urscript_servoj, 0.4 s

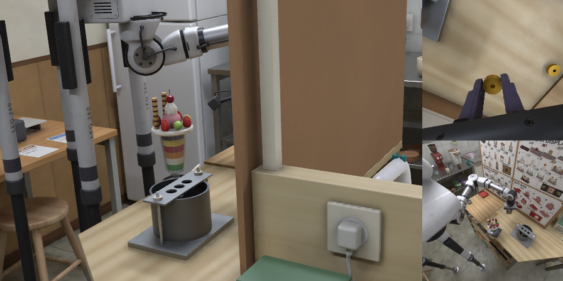R joints -26 100 92 114 82 84 -119, 627 -233 102, 0 -1 -100, -53 85 0, 26. Torso joints 667. Base. Camera 1065 -1463 551, -39 87 -29, 92 39 -6
servoj([-0.4560, 1.7423, 1.6077, 1.9878, 1.4272, 1.4626, -2.0838])
rq_move(195)
set_torso([0.667])
set_base([0.000, 0.000, 0.0000])

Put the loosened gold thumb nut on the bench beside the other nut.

servoj([-0.6537, 1.6762, 1.6750, 2.0211, 1.5170, 1.4274, -1.8095])
rq_move(255)
